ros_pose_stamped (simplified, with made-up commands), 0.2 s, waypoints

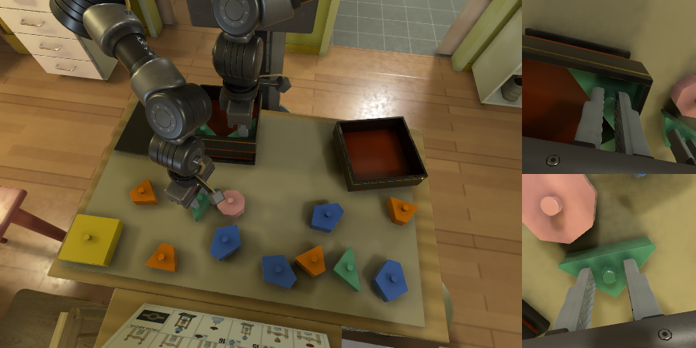R 626 -80 54, 0 0 -100, 92 -39 0, 30. L 475 16 138, 0 0 -100, 100 -1 0, 12. Base. Camera 884 85 696, -46 -3 -89, -8 100 1
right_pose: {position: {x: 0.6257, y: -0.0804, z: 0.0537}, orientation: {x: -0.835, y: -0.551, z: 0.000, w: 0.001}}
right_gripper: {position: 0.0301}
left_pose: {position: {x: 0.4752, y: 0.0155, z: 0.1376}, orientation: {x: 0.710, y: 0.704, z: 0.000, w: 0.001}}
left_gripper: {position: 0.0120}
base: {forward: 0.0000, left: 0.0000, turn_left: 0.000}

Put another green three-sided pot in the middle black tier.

right_pose: {position: {x: 0.6256, y: -0.0804, z: 0.0540}, orientation: {x: -0.835, y: -0.551, z: 0.000, w: 0.001}}
left_pose: {position: {x: 0.4765, y: 0.0164, z: 0.1304}, orientation: {x: 0.709, y: 0.705, z: -0.001, w: 0.001}}
left_gripper: {position: 0.0086}
